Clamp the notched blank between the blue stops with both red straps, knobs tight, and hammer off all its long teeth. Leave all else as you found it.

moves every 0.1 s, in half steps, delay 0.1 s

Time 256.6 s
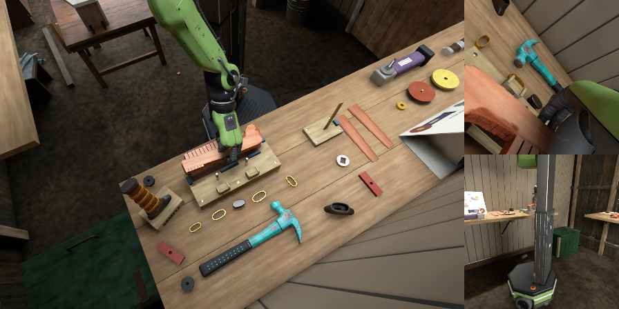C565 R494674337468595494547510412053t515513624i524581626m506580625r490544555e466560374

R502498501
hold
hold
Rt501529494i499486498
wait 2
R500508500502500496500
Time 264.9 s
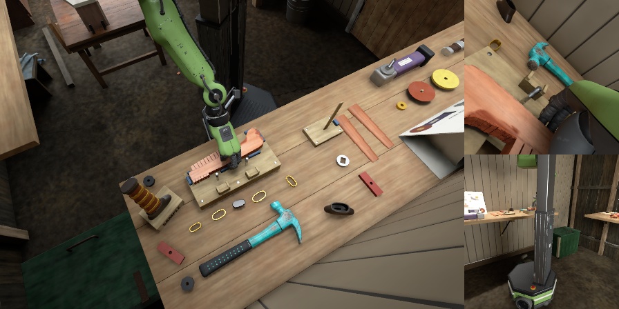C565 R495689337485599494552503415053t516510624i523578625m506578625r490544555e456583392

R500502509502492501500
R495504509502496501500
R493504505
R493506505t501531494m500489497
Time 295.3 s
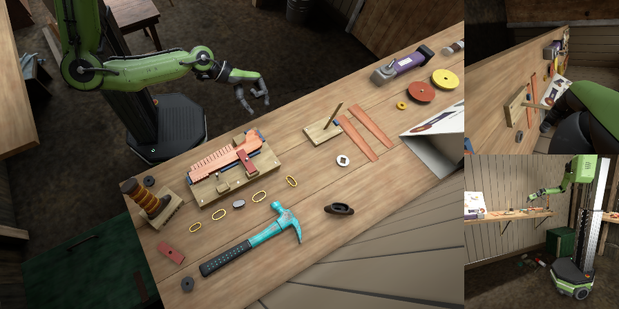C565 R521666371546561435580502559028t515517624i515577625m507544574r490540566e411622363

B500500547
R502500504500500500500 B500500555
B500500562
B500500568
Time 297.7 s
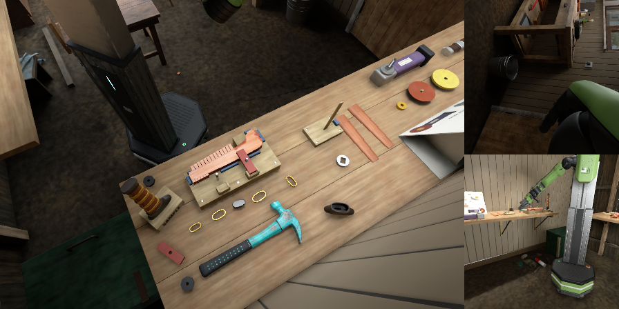C565 R545666525580561504494502600028t515517624i515577625m507544574r490540566e493622430

B460501472
R497494489 B448502465
B441502461
B439503459
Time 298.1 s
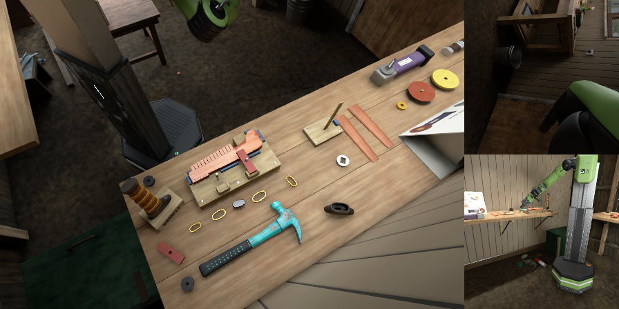C565 R540666490579561496504502600028t515517624i515577625m507544574r490540566e478622401

B442502461
R499500502 B449502466
B459501474
B473501482
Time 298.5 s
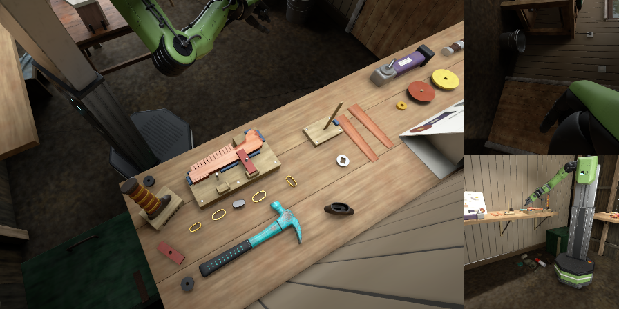C565 R531665458579561488513501599028t515517624i515577625m507544574r490540566e463621378

R502502507
R504504509 B498500498
B500500499
B498500498
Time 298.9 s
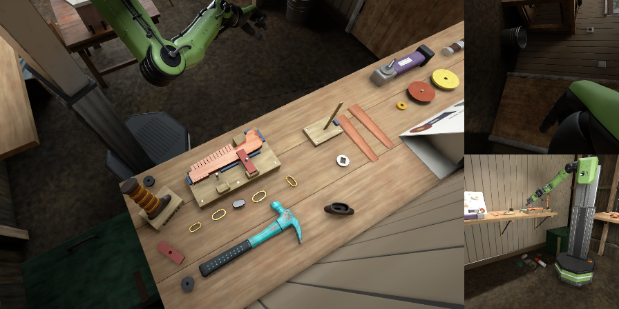C565 R529666452579561487515502599028t515517624i515577625m507544574r490540566e457622370

B497500497
B495500496
B494500495
B494500495
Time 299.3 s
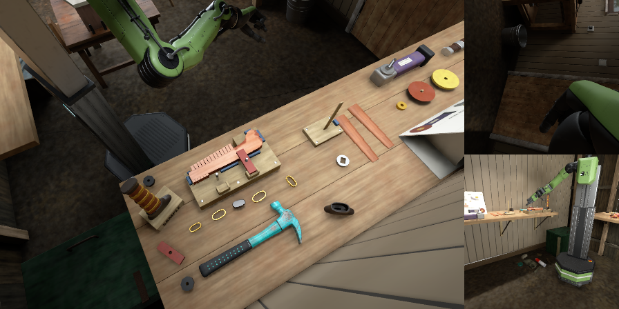C565 R528666449578560486516502599028t515517624i515577625m507544574r490540566e456622368

B494500495
B493500495
B492500495
B491500494
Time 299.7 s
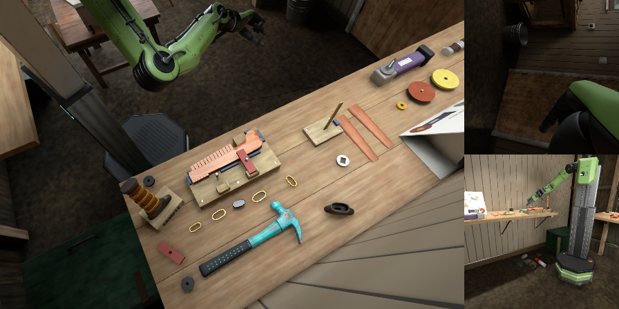C565 R527666445578561485518502598028t515517624i515577625m507544574r490540566e453622365

B490500494
B490500493
B490500493
B489500493
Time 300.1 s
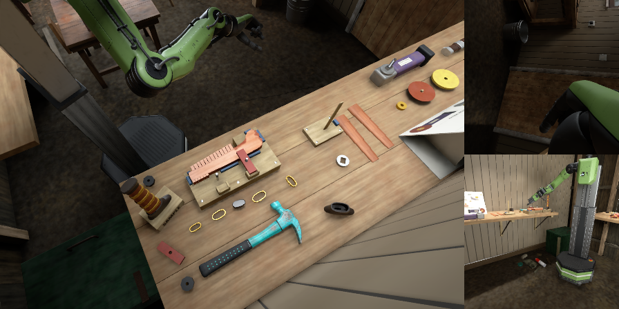C565 R524666438578561483520502598028t515517624i515577625m507544574r490540566e449622359

B489500493
B489500493
B489500492
B488500492
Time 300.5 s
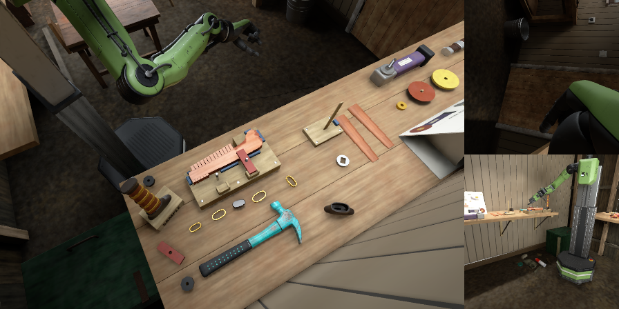C565 R521666431577561482522502598028t515517624i515577625m507544574r490540566e444622353

B489500492
B489500493
B489500493
B490500493
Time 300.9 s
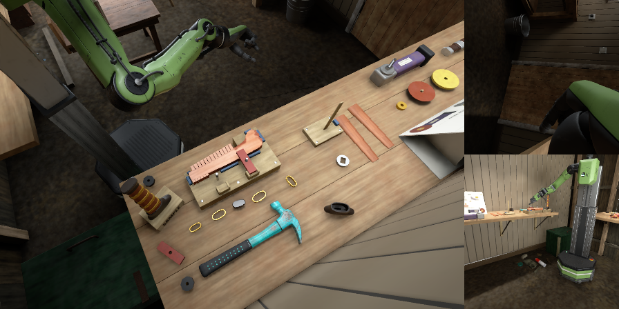C565 R518666424577561480524502597028t515517624i515577625m507544574r490540566e439622348

B490500493
B491500493
B491500494
B492500494
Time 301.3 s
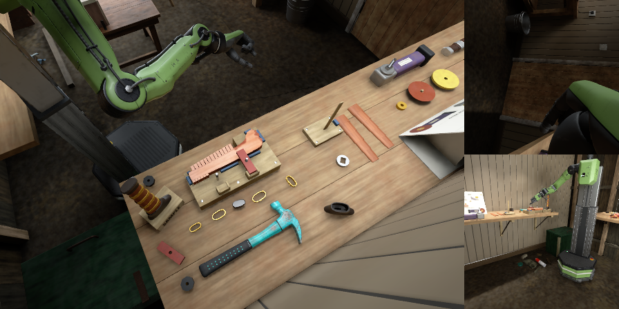C565 R516666418577561479526502597028t515517624i515577625m507544574r490540566e435622344

B492500495
B493500495
B494500496
B495500497
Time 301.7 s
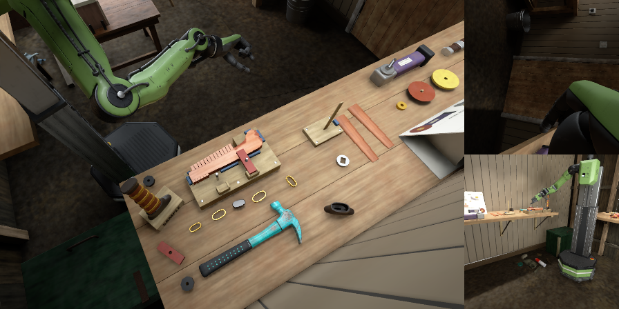C565 R514666413576561477527502596028t515517624i515577625m507544574r490540566e432622340

B496500497
B497500498
B498500498
hold
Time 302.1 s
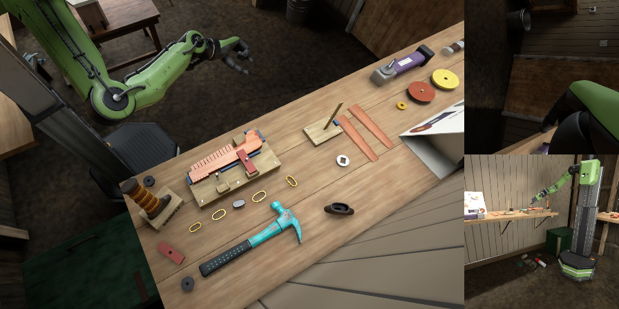C565 R513666411576561477528502596028t515517624i515577625m507544574r490540566e431622339

hold
hold
hold
hold
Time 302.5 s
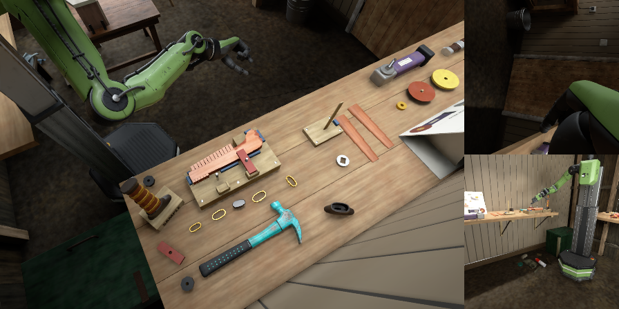C565 R513666411576561477528502596028t515517624i515577625m507544574r490540566e431622339

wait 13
B500500497
B501500488
B502500474
R500500498500500500500 B503500459
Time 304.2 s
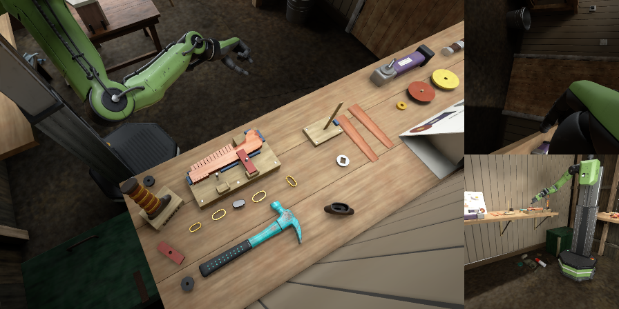C565 R513666408576560475530502595028t515517624i515577625m507544574r490540566e429622336

B504500447
B505500437
R500500498 B506500429
B506500424
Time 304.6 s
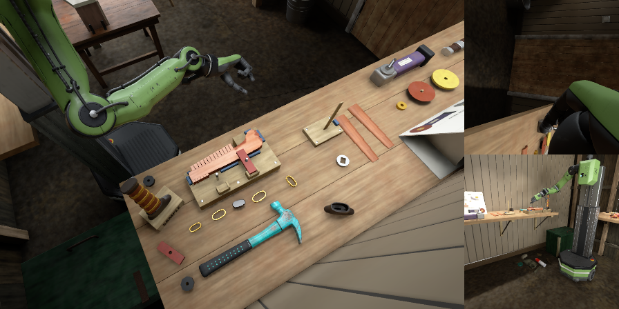C565 R512666387572561465542502591028t515517624i515577625m507544574r490540566e420622328

B506500423
R498498500 B506500425
B505500429
B505500436
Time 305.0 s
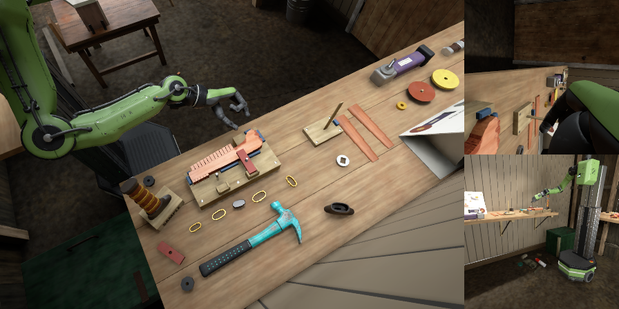C565 R503666349561561449563502578028t515517624i515577625m507544574r490540566e398621313

B504500446
R501500502 B504500458
B502500472
R502500504 B501500487
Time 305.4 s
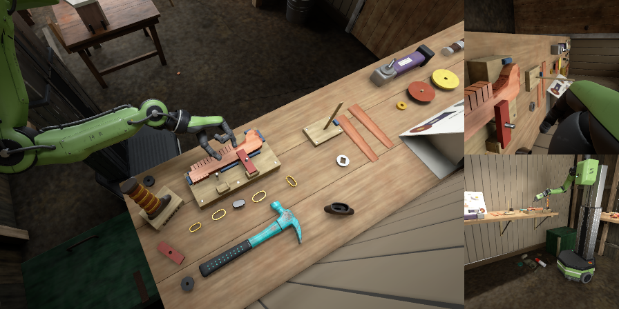C565 R494666328553561441574502567028t515517624i515577625m507544574r490540566e386621309

R502500504
hold
hold
hold
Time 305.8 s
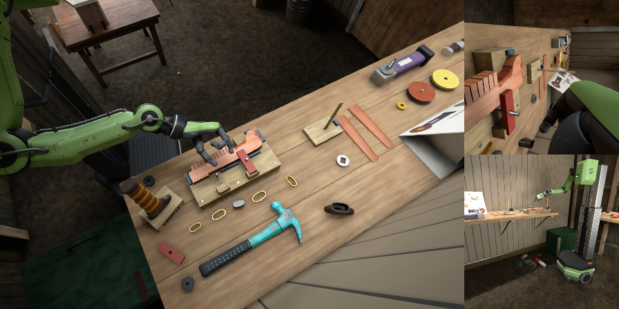C565 R493666327552561440575502566028t515517624i515577625m507544574r490540566e385622309

hold
R484510514500488500500
R465524529503472501500
R442538541505456502500
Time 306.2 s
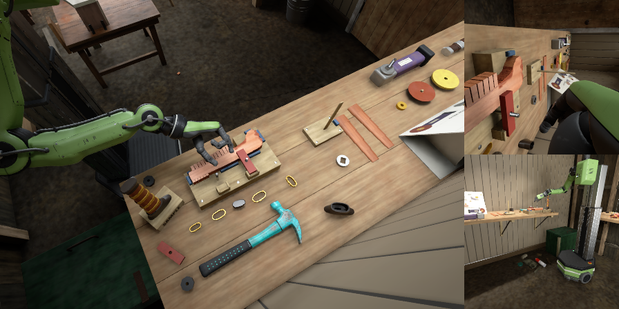C565 R491667329555561443571502571028t515517624i515577625m507544574r490540566e383620307

R422546547510448502500
R406552545513444505500
R397552534518444505500
R392548517519446505500
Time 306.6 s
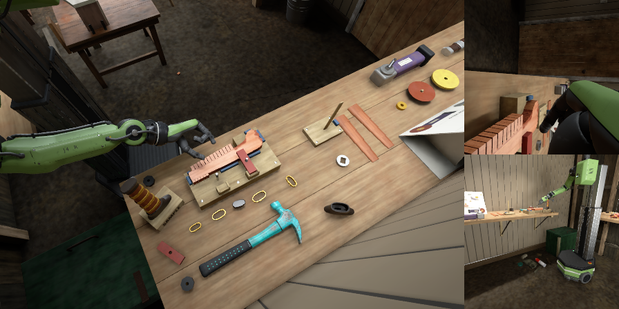C565 R475677339570565471540497591028t515517624i515577625m507544574r490540566e375609301

R392542497521450504500
R395534474521456504500
R399524455521464502500
R404514435519470498500
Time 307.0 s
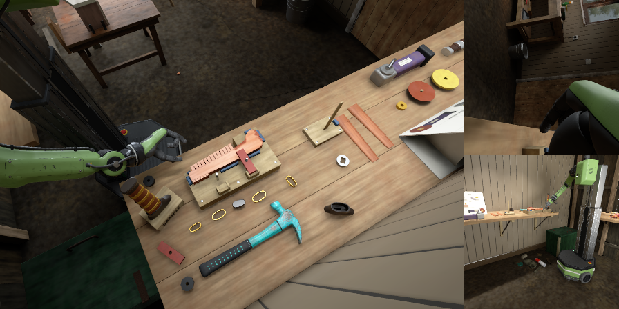C565 R456685340573568502511485598028t515517624i515577625m507544574r490540566e372603298

R404504422520476496500
R405492417522482495500
R406484415520488496500
R421488406512496501500
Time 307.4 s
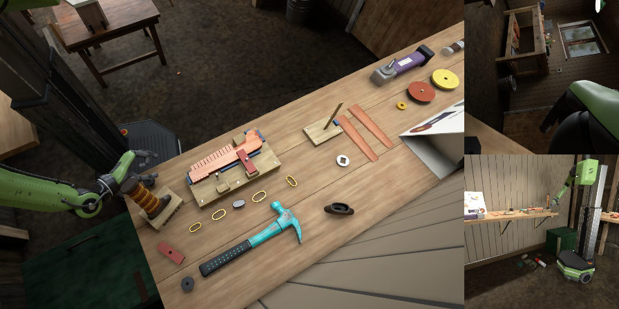C565 R434685324572563528491468594028t515517624i515577625m507544574r490540566e368599297

R438492394501502508500
R463492385490506513500
R477488379482506514500
R493484379477508512500
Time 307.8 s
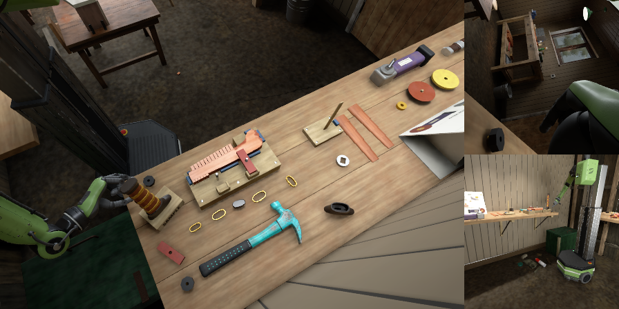C565 R422683305569567528493467594028t515517624i515577625m507544574r490540566e368598297

R503478378474510511500
R523478383472516510500
R541484390471524508500
R569498408473534503500
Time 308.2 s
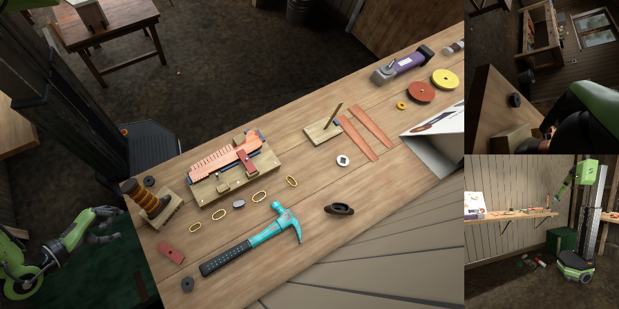C565 R424679276564577508504486599028t515517624i515577625m507544574r490540566e376595295

R590510427478542499500
R606524458486546493500
R608532483492546491500
R595530502498538490500
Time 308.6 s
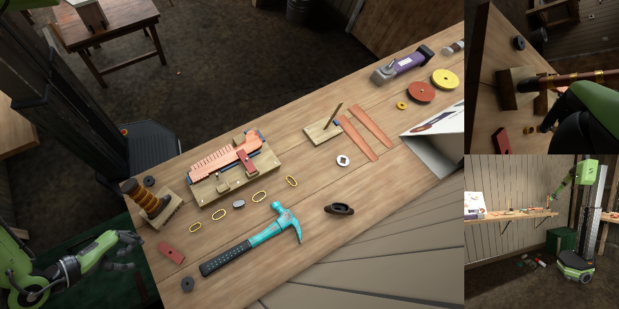C565 R442682262563575479533498594028t515517624i515577625m507544574r490540566e381599296

R572520510500528491500
R539512509
R513504505
hold
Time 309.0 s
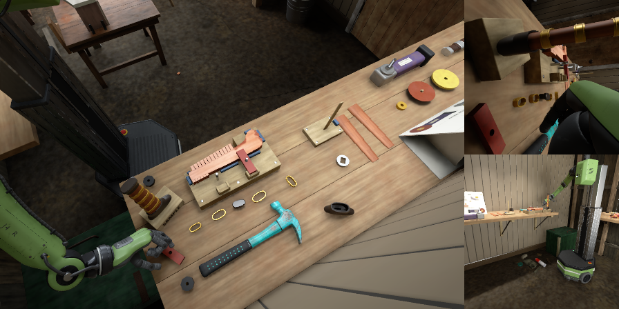C565 R455685263562572469548497588028t515517624i515577625m507544574r490540566e382602298

hold
hold
R502510499e500510500
R500526500e500526500
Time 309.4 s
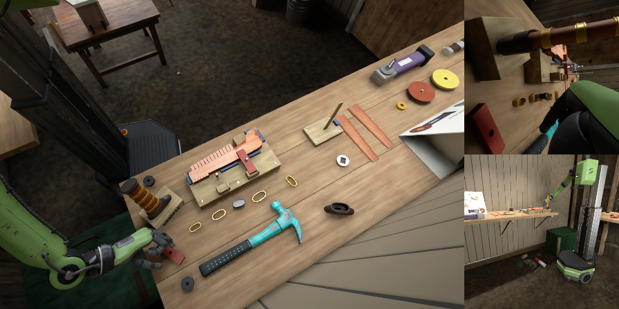C565 R455686263562572469547497588028t515517624i515577625m507544574r490540566e382603298

R500542500e500542500
R502548499500502500500e500546500
R502544499e500544500
R500530500500500500500e500532500
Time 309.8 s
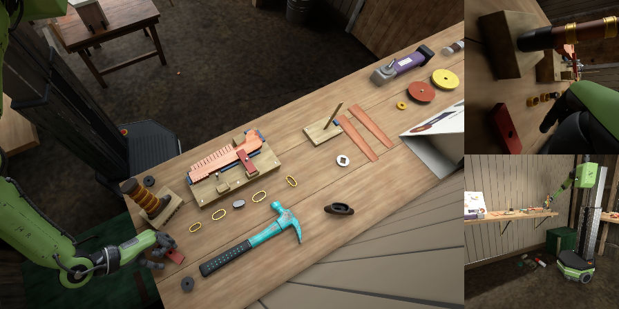C565 R455695263562572468548497588028t515517624i515577625m507544574r490540566e382612298

hold
hold
hold
hold
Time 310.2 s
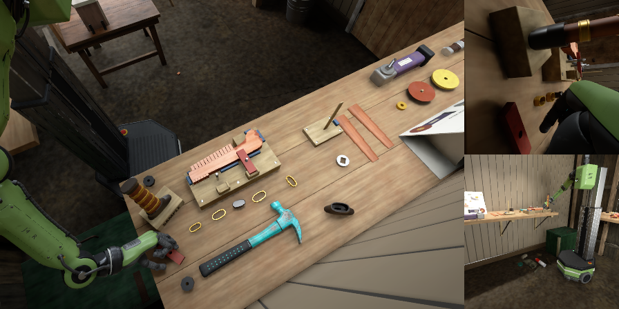C565 R455696263562572469548497588028t515517624i515577625m507544574r490540566e382614298

R501502502
R500504504
R498516514499502503500
R494530522499504503500
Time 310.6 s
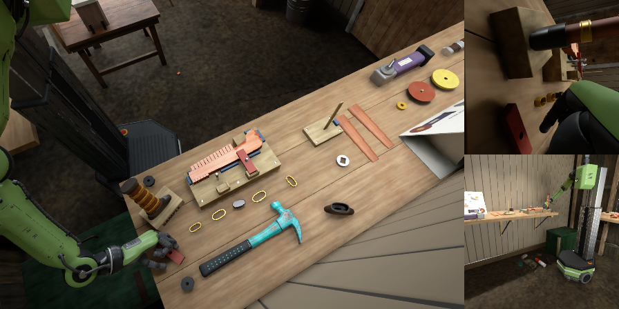C565 R455698264561572468548498587028t515517624i515577625m507544574r490540566e381614298

R495536519496508502500
R500532509495508498500
R501518502495506498500
hold
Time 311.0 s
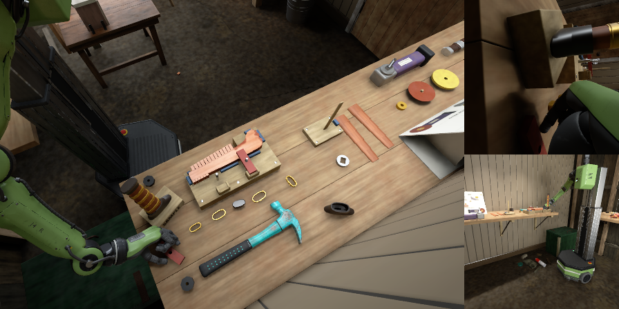C565 R454703266560571463552499585028t514517624i515576625m507544574r490540566e379617299

Rt501505501i500495501
R499504498t501512500i500488500
Rt501512500i501488500
Ri502492499
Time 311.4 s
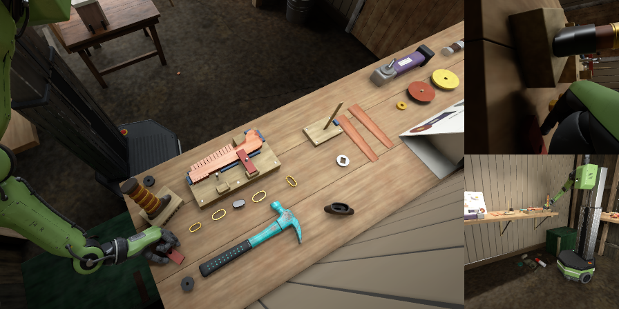C565 R454703266560571463553500585018t513525624i514572626m507544574r490540566e379618300

Rt502504499i502491498m500500499r500500499
Rt502509497i502485496m500500497r500500497
Rt503513496i503482495
Rm500500497r500500497
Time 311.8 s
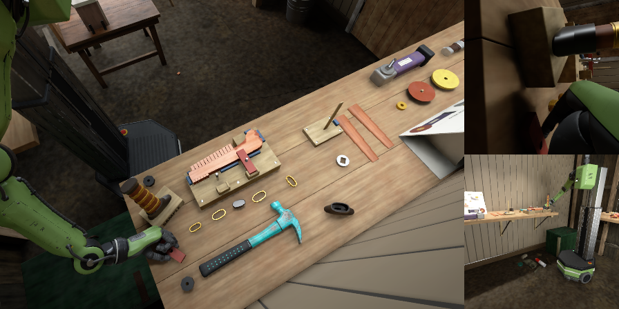C565 R454703266560571463553500585011t514529623i515567625m507544572r490540564e379618300

Rt502512497i503484496m500500497r500500497
Rm500500497r500500497
Rm500500497r500500497
R495502498501500502500t502513496i503483495m500500497r500501497
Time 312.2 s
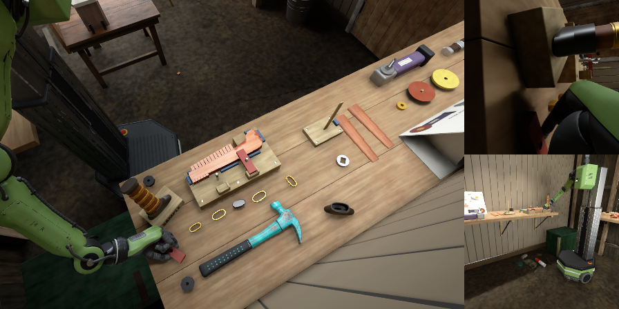C565 R454703266560571463553500585010t514530623i515566625m507544568r490540560e379618300

R497490497503496503500
R496478495506492504500m500500497r500501498
R498468496506490504500t501512497i502487496m500500497r500501498
R500468500506490504500t500507499i501493499
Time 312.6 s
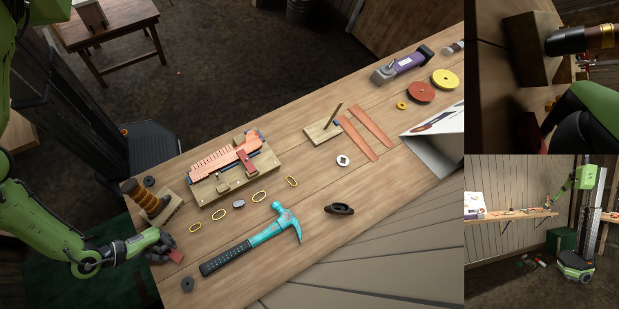C565 R454700266560573468549498587010t515529623i516564625m507544564r490542557e380615298

R501480502t500506499m500501499r500501499
R500492500t500509498i501491498r499501499
Rt500511498i501489497
R500498500t500512497i501488496r500501500
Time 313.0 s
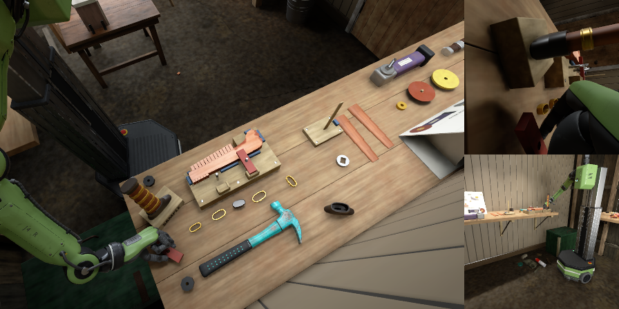C565 R454698266560574471547497588011t515528624i516565626m507545563r490543556e381613297

Rt501514496i502486495
Rt501515495i502485495
R482496499503494501500
R455490498505486502500
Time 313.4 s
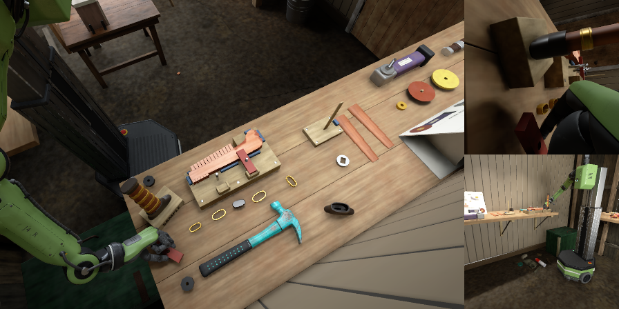C565 R453697266561574472545496589011t515529624i516564625m507545563r490543556e381613297

R425482498510478502500
R403472508515470504500
R391464520521466502500
R392458532525464502500
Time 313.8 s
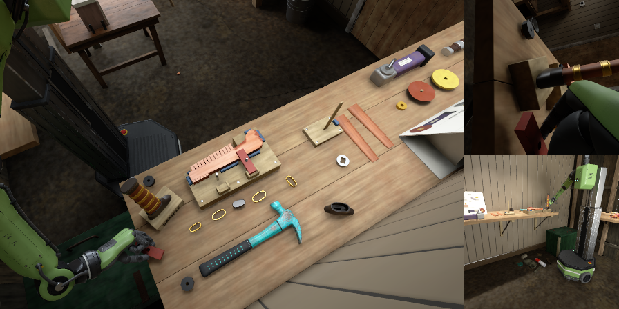C565 R437694267562577489530490595011t515529624i515564625m507545563r490543556e379611296

R401458548529466501500
R412458563534466498500
R431466581536470493500
R454478599539474489500
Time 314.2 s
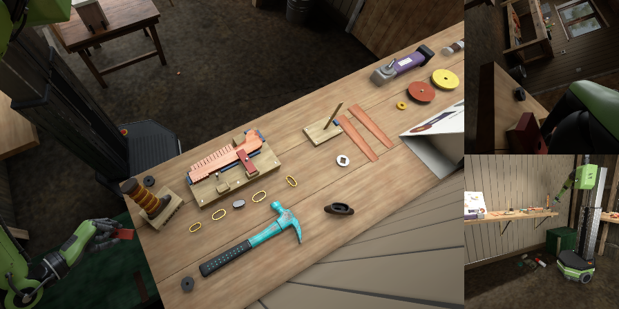C565 R416685281562574524504466594011t515528624i515564625m507545563r490543556e373609296

R482494613536480488500
R508504617532484488500
R527510617526490489500
R539512614520496491500
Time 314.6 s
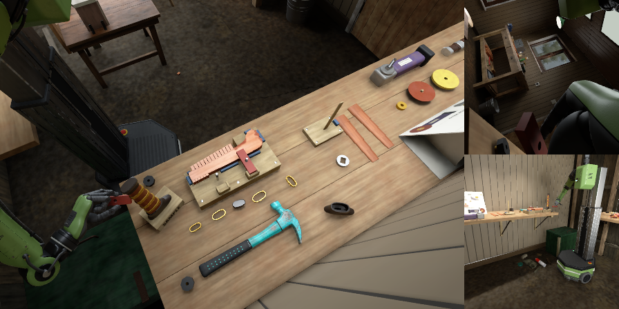C565 R416685305564561547490446583011t515528624i515564625m507545563r490543556e368611297

R547514612514500492500
R553514610508502492500
R562514606500506496500
R570514600493508499500
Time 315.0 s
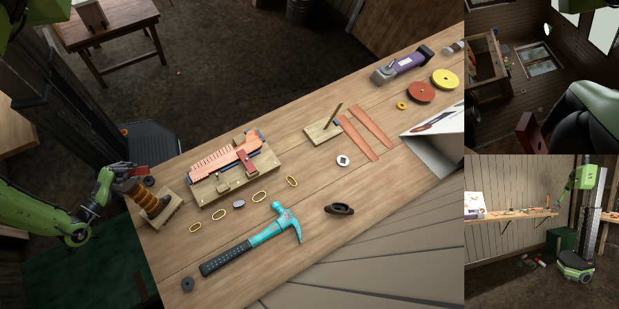C565 R427688328568554549489441580011t515528624i515564625m507545563r490543556e366614299

R578508597487510501500
R584498592486510502500
R586482587488508503500
R583464584492506501500
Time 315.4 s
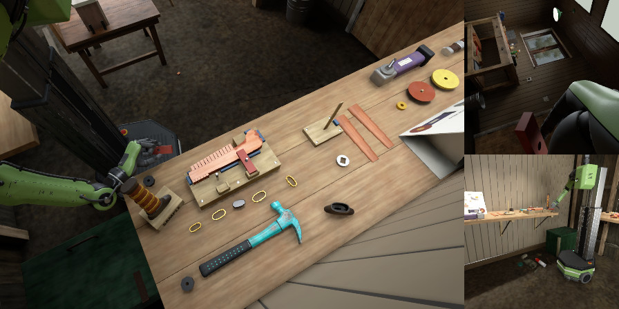C565 R444687347570559540495448585011t515528624i515564625m507545563r490543556e369615299

R586456576491508500500
R593452566489514500500
R599458542484524503500
R602468514478536505500
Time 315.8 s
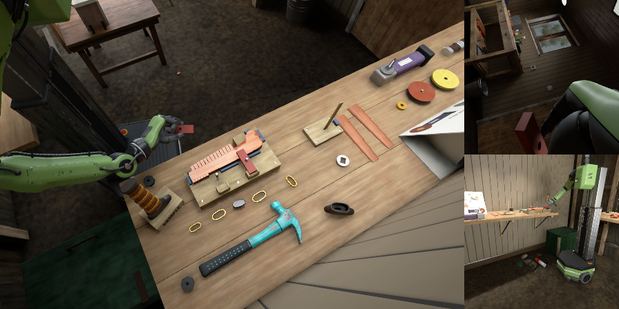C565 R462679359573563528504455589011t515528624i515564625m507545563r490543556e376615298

R600480484475544509500
R592488460475550509500
R578494439475554509500
R564494428476556510500
